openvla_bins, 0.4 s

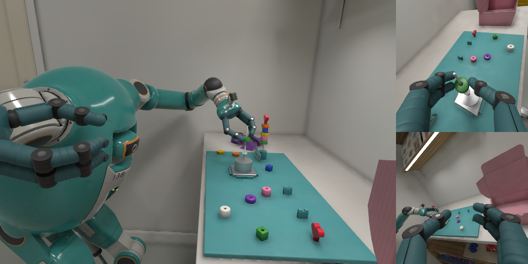R -128 2 276, 92 -2 39, 31 64 -70, 39, tips 0 -29 145, 12 28 146, -12 28 146. L 159 12 761, 44 78 -44, -89 33 -30, 22, tips 0 20 145, 12 -19 145, -12 -20 146. Base. Camera 362, 2 -96 -27

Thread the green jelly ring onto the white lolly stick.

128 128 128 128 128 128 81 128 128 128 128 128 128 128 128 128 127 155 136 128 128 128 37 128 128 128 128 128 128 128 128 128 128 128 128
